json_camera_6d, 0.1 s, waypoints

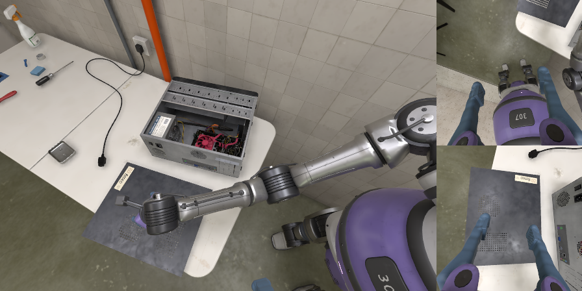R -222 192 623, -47 20 86, 50 -75 44, 71. L 82 273 294, 0 51 86, -21 -84 50, 100. Camera 1571, 0 -51 -86
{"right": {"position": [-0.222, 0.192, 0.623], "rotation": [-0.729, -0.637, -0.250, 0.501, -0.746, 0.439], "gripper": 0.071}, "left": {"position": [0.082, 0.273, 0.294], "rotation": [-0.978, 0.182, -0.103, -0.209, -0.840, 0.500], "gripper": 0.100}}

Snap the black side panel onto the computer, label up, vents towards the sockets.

{"right": {"position": [-0.222, 0.232, 0.686], "rotation": [-0.728, -0.634, -0.261, 0.494, -0.749, 0.442], "gripper": 0.020}, "left": {"position": [0.082, 0.273, 0.294], "rotation": [-0.978, 0.182, -0.103, -0.209, -0.840, 0.500], "gripper": 0.100}}
